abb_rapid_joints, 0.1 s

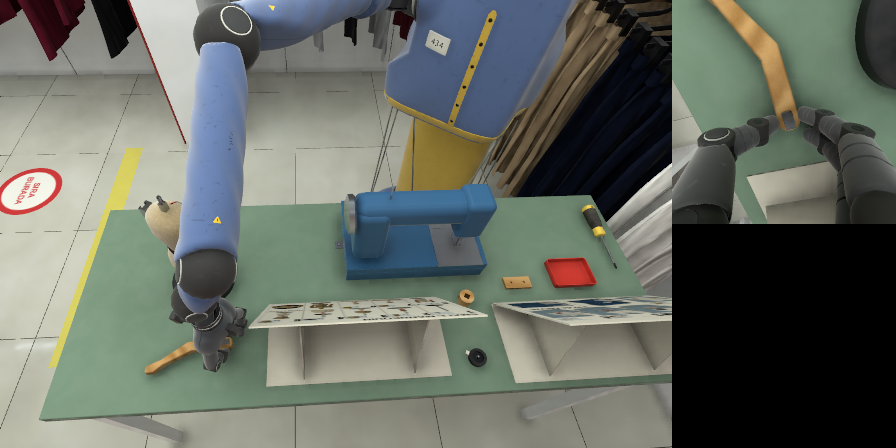R joints 99 9 -126 56 -65 26 -60, 996 -98 24, 0 0 -100, -94 -34 0, 26, tips 0 -17 175, 15 26 179, -15 37 178. Torso joints 628. Base. Camera 1094 238 904, -49 -30 -82, -55 83 3
MoveAbsJ [99.1,9.2,-125.6,56.3,-65.5,25.7,-60.1], vmax, fine, tool0;
g_MoveTo 25.9;
Set_thumb [0.0,-16.6,174.7];
Set_index [15.2,26.1,178.6];
Set_middle [-15.2,37.5,178.3];
Set_torso [628.3];
Set_base [0.0,0.0,0.0];

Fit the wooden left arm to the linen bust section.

MoveAbsJ [100.4,9.3,-124.8,56.3,-67.0,26.3,-58.7], vmax, fine, tool0;
g_MoveTo 10.9;
Set_thumb [0.0,-4.1,169.0];
Set_index [15.2,7.4,172.4];
Set_middle [-15.2,37.9,178.3];
